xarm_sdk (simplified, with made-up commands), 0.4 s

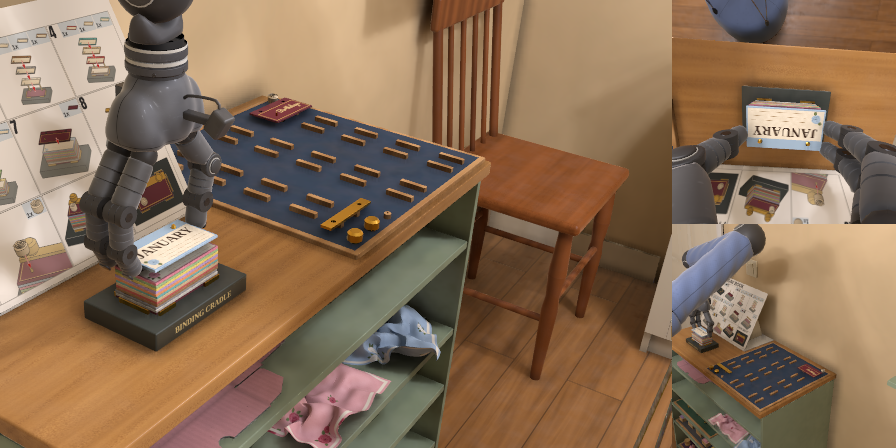R 694 146 884, 0 0 -100, 20 98 0, 96, tips 0 -59 176, 15 59 178, -15 59 178. Camera 264 880 1346, 27 -84 -46, -94 -34 7
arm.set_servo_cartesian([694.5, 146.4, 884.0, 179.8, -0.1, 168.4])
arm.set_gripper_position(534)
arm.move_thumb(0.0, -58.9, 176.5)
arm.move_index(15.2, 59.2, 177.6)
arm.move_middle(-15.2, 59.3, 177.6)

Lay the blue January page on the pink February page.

arm.set_servo_cartesian([693.7, 145.2, 882.0, 179.8, 0.0, 168.4])
arm.set_gripper_position(453)
arm.move_thumb(0.0, -50.7, 176.4)
arm.move_index(15.2, 52.9, 177.8)
arm.move_middle(-15.2, 52.9, 177.8)
